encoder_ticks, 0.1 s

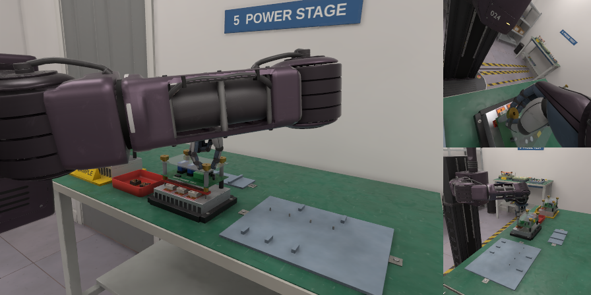R joints 99 42 -97 93 132 -78 -76, 444 -87 126, 0 0 -100, -53 85 0, 17, tips 13 24 105, 20 53 105, 6 53 105, -8 34 55, -18 33 50. Torso joints 564. Base. Camera -59 -476 324, 80 55 -24, 57 -82 2
3171,2522,942,3104,3552,1166,1182,17,13,24,105,20,53,105,6,53,105,-8,34,55,-18,33,50,564,0,0,2048

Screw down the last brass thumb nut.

3187,2568,927,3171,3513,1264,1330,1,14,42,98,18,44,102,5,46,101,-8,34,52,-18,33,48,564,0,0,2048
